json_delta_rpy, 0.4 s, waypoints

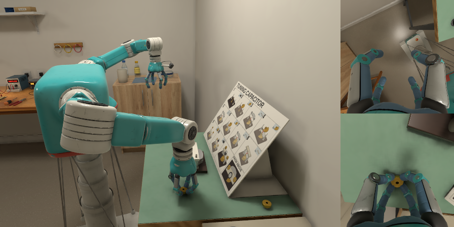R 321 -462 866, 0 -1 -100, 65 -76 1, 20, tips 0 -17 122, 17 0 122, 0 17 122, -17 0 122. L 400 161 1049, 0 0 -100, 17 -98 0, 80, tips 0 46 123, 47 0 124, 0 -47 124, -47 0 124. Base. Camera 123 -1006 1376, 26 88 -39, 95 -30 -3

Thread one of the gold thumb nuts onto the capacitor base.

{"right": {"position": {"x": 32.0, "y": 50.0, "z": 51.6}, "rotation": {"roll": 0.5, "pitch": 0.2, "yaw": 20.4}, "grip": 0.04, "thumb": {"thumb_x": 0.0, "thumb_y": 8.0, "thumb_z": -3.9}, "index": {"index_x": -13.5, "index_y": 0.0, "index_z": -6.8}, "middle": {"middle_x": 0.0, "middle_y": -12.6, "middle_z": -6.5}, "ring": {"ring_x": 12.6, "ring_y": 0.0, "ring_z": -6.6}}, "left": {"position": {"x": 0.1, "y": 0.1, "z": 0.0}, "grip": 0.64, "thumb": {"thumb_x": 0.0, "thumb_y": -0.1, "thumb_z": 0.0}, "index": {"index_x": 0.3, "index_y": 0.0, "index_z": 0.1}, "middle": {"middle_x": 0.0, "middle_y": -0.3, "middle_z": 0.1}, "ring": {"ring_x": -0.3, "ring_y": 0.0, "ring_z": 0.1}}, "base": {"forward": -0.1, "left": 0.0, "turn_left": 0.0}}
